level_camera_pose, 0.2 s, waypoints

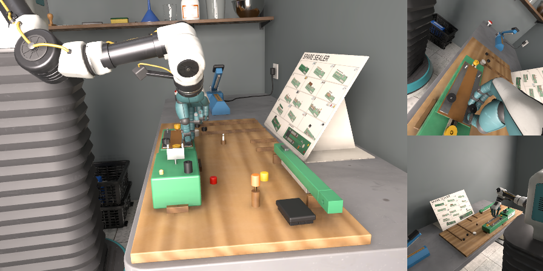R -49 223 797, -1 100 -1, 3 1 100, 10, tips 14 34 124, 24 60 125, 6 58 125, -10 41 63, -20 39 56. Base. Camera 315, -1 27 96, 100 5 0
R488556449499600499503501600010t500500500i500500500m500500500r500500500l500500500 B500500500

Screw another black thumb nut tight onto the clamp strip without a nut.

R487556449499600500543500590000t505528488i497485494m499488494r500500497l500501499
